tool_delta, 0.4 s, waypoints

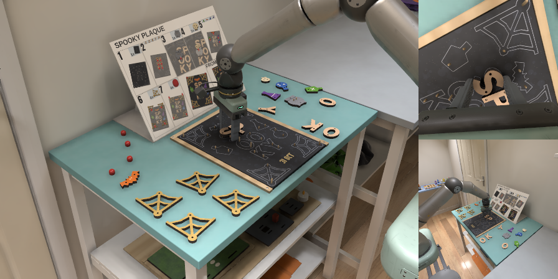R 48 709 1086, -1 100 0, -46 0 89, 53. Base. Camera 1537, -1 56 83, 100 1 0

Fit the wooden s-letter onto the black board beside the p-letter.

R500500506500500501492
